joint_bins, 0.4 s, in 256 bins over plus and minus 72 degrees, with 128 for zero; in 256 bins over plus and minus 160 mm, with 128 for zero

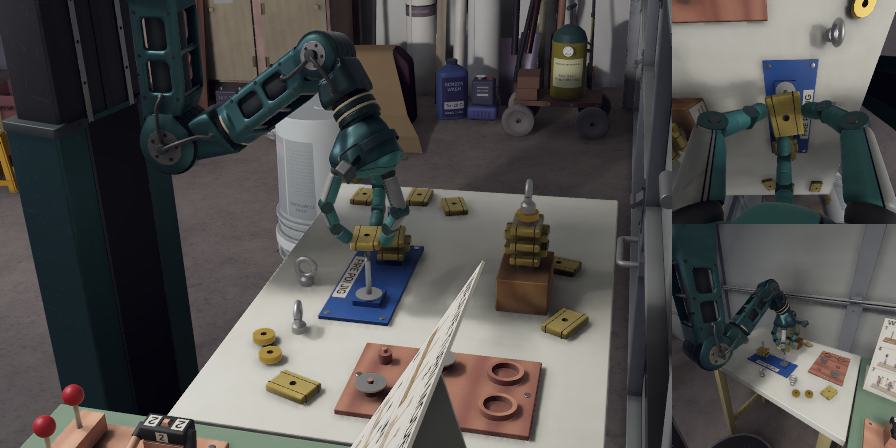R joints -13 -9 135 -19 -90 -155, 354 25 115, 0 0 -100, -95 31 0, 46, tips 0 -31 153, 28 16 152, -27 16 152. Torso joints 729. Base. Camera 904 -974 647, -47 78 -42, 87 50 -5

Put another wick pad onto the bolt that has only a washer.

128 127 126 128 131 129 75 128 128 128 128 128 128 128 128 128 128 128 128 128
